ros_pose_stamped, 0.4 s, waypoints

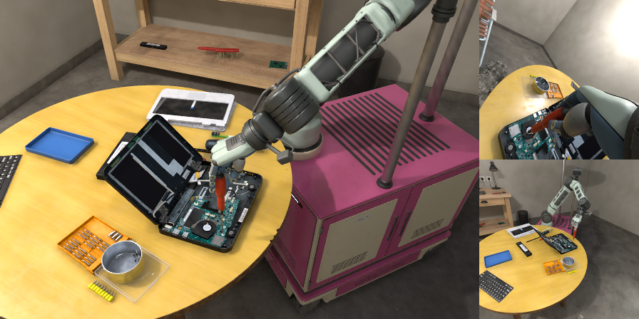R 694 309 943, 10 -9 -99, 95 -28 12, 2, tips 15 33 104, 16 62 108, 4 33 54, -8 32 49, -18 32 45. Camera 917 862 1523, -32 -68 -66, -91 42 0
pose: {position: {x: 0.6936, y: 0.3091, z: 0.9431}, orientation: {x: 0.799, y: 0.597, z: 0.013, w: 0.064}}
gripper: {position: 0.0021}
thumb: {thumb_x: 0.0146, thumb_y: 0.0330, thumb_z: 0.1040}
index: {index_x: 0.0160, index_y: 0.0623, index_z: 0.1078}
middle: {middle_x: 0.0037, middle_y: 0.0330, middle_z: 0.0543}
ring: {ring_x: -0.0081, ring_y: 0.0318, ring_z: 0.0494}
little: {little_x: -0.0176, little_y: 0.0320, little_z: 0.0454}

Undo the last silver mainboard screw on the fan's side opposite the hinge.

pose: {position: {x: 0.6929, y: 0.3055, z: 0.9421}, orientation: {x: 0.671, y: 0.739, z: 0.024, w: 0.057}}
gripper: {position: 0.0000}
thumb: {thumb_x: 0.0148, thumb_y: 0.0448, thumb_z: 0.0995}
index: {index_x: 0.0159, index_y: 0.0497, index_z: 0.1058}
middle: {middle_x: 0.0049, middle_y: 0.0332, middle_z: 0.0541}
ring: {ring_x: -0.0083, ring_y: 0.0317, ring_z: 0.0497}
little: {little_x: -0.0171, little_y: 0.0320, little_z: 0.0454}
